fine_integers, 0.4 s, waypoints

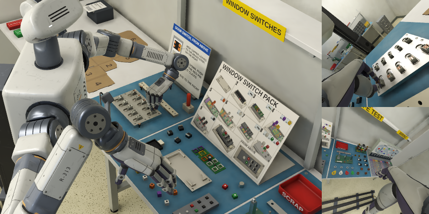R 350 -394 546, 0 0 -100, 100 0 0, 96, tips 15 -12 123, 21 106 124, 4 106 125, -13 107 122, -28 104 102. L 315 493 45, -5 -22 -97, 80 58 -17, 0, tips 15 -36 124, 16 -56 125, 6 -44 71, -9 -41 63, -22 -39 57. Base. Camera 423 -1174 1392, -4 78 -63, 100 5 0
34978,-39441,54552,-22212,-22215,2,9600,1494,-1202,12307,2112,10563,12424,395,10632,12533,-1255,10667,12163,-2812,10436,10223,31516,49302,4484,13712,27444,-3372,0,1492,-3600,12411,1599,-5635,12540,587,-4359,7104,-949,-4101,6281,-2166,-3915,5731,0,0,0

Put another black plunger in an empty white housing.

34951,-39451,54552,-22208,-22216,0,9600,1492,-1200,12307,2112,10562,12425,393,10631,12533,-1256,10666,12164,-2813,10435,10224,31520,49438,4337,13961,27951,-1031,0,1524,-3866,12339,1592,-5394,12472,581,-4340,7127,-950,-4109,6267,-2150,-3915,5775,-7,9,0
